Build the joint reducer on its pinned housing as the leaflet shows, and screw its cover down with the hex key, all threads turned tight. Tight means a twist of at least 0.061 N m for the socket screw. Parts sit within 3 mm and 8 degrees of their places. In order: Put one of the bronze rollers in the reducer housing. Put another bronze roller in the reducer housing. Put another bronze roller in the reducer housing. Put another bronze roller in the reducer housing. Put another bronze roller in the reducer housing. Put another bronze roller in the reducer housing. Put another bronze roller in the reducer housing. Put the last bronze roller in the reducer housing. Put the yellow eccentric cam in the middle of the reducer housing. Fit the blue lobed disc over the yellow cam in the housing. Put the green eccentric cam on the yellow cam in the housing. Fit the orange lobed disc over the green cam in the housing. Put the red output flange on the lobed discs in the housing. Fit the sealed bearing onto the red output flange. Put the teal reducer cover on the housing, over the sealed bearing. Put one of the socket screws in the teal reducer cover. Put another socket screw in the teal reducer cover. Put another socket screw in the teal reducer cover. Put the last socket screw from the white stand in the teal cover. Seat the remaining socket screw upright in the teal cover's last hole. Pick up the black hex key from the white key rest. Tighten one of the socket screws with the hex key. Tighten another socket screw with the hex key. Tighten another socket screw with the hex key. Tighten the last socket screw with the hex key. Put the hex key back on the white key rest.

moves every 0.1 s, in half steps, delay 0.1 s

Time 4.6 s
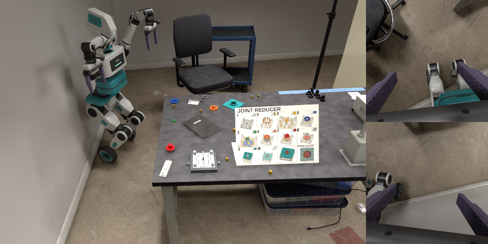C535 R349694636500600500466500406128e349641709 L426681784500600500466500406128e388639844

hold
B503500497
B511500491
B523500482
B534499473
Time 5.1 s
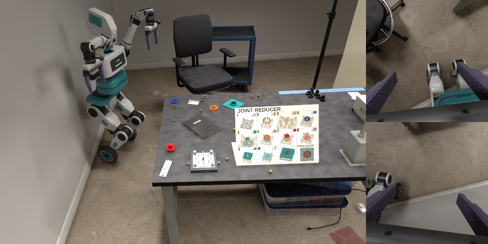C535 R349693634500600500463500407128e352641707 L430681779500600500463500407128e394638840

R502502498 B543498465
B551498459
L500500496 B557498453
B561497450
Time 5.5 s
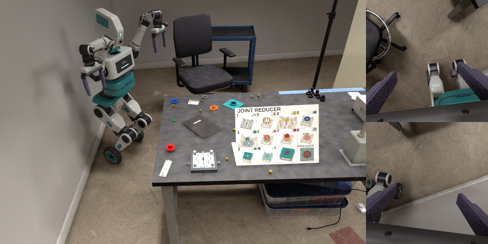C535 R350694622500600500452500412128e362641694 L449681756500600500452500412128e420638821

B564497448
R498502498 B564497447
B563497448
R498500500 L500500500 B559497452
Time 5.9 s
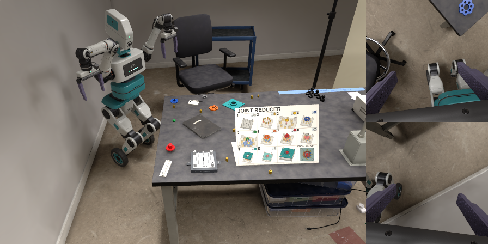C535 R349694606500600500438500421128e373641676 L469681723500600500438500421128e451638791

B554498456
B546498461
B538499469
B528499477
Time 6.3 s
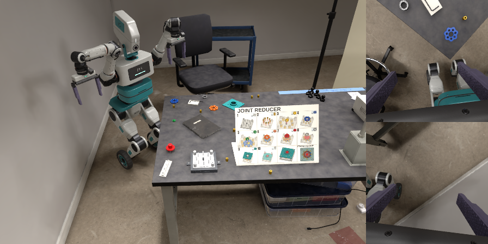C535 R347694595500600500429500429128e379641661 L481681696500600500429500429128e471639766

R500498502 B518500485
R502498502 L498498504 B507500493
B502500492
B504500481
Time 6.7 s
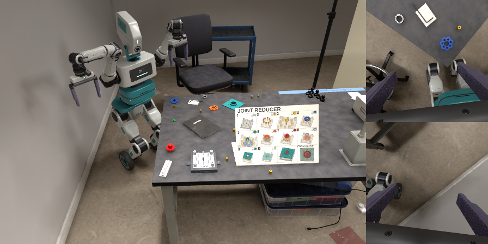C535 R346694593500600500427500432128e380641658 L482681689500600500427500432128e475639760

R498502498 B510500466
B514499453
R498502500 B517499443
R496500502 L498500498 B519499435
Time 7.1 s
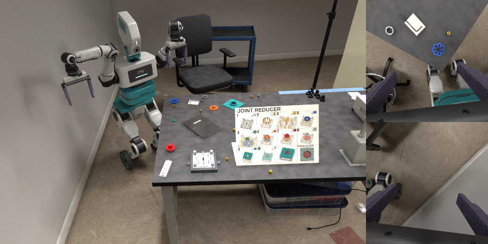C535 R330694595500600500418500442128e372641655 L478681672500600500418500443128e481639743

B520499430
B520499429
B519499430
B518499435
